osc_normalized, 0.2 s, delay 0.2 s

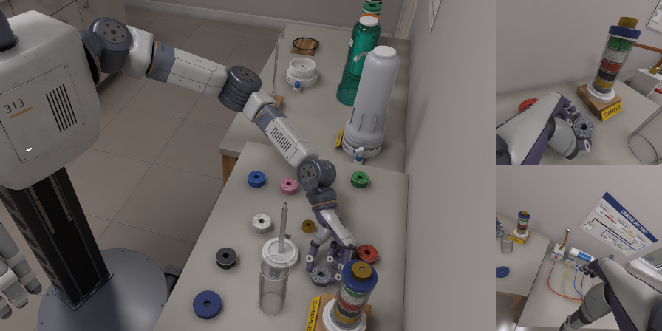R 472 -257 416, 0 0 -100, 100 0 0, 96, tips 15 -12 123, 21 106 124, 4 106 125, -13 107 122, -28 104 102. L 696 196 17, 4 -72 -70, -100 -6 0, 26, tips 15 -17 125, 15 -72 125, 6 -44 69, -9 -40 61, -21 -39 55. Base. Camera 843 -304 800, -42 60 -68, 81 58 1

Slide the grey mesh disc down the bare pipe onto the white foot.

[0.000, 0.000, 0.000, 0.000, 0.000, 0.000, -1.00, 0.000, 0.000, 0.000, 0.000, 0.000, 0.000, 0.000, 0.000, 0.000, 0.000, 0.000, 0.000, 0.000, 0.000, 0.000, 0.000, -0.001, 0.099, 0.000, 0.001, 0.041, 0.78, 0.000, 0.000, 0.000, 0.000, 0.000, 0.000, 0.000, 0.000, -0.012, -0.006, -0.006, -0.008, 0.000, -0.003, -0.007, 0.000, 0.000, 0.000]
